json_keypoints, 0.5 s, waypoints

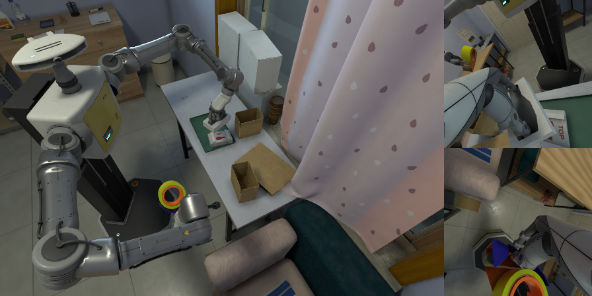R 475 -317 1001, -37 68 -64, -15 -72 -68, 0, tips 17 43 134, 25 56 135, 7 57 135, -11 55 131. L 563 227 978, -1 1 -100, 61 79 0, 56, tips 10 -2 136, 16 -100 137, 6 -47 78, -11 -44 70. Base. Camera 656 -672 1881, -4 61 -79, 100 7 0
{"right": {"points": [519.2, -398.6, 1077.7, 476.3, -310.1, 1008.3, 473.3, -324.5, 994.7], "thumb": [17.3, 42.6, 133.6], "index": [25.1, 56.0, 135.5], "middle": [6.7, 56.7, 134.8], "ring": [-10.7, 55.4, 131.1]}, "left": {"points": [563.4, 225.9, 1098.5, 585.5, 257.1, 978.6, 539.6, 197.0, 978.4], "thumb": [10.5, -1.9, 135.7], "index": [16.3, -100.3, 137.2], "middle": [6.5, -47.1, 78.1], "ring": [-10.6, -43.5, 69.6]}, "base": [0.0, 0.0, 0.000]}

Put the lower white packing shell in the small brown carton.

{"right": {"points": [518.6, -398.9, 1078.3, 475.7, -310.2, 1009.1, 472.7, -324.5, 995.5], "thumb": [14.3, 79.5, 113.6], "index": [20.0, 34.8, 124.5], "middle": [6.1, 52.3, 133.3], "ring": [-10.7, 49.9, 128.6]}, "left": {"points": [636.3, 91.5, 1097.9, 644.5, 133.7, 978.0, 628.7, 50.1, 977.8], "thumb": [9.5, 4.1, 134.5], "index": [16.2, -106.1, 135.9], "middle": [6.5, -47.1, 78.0], "ring": [-10.6, -43.5, 70.3]}}
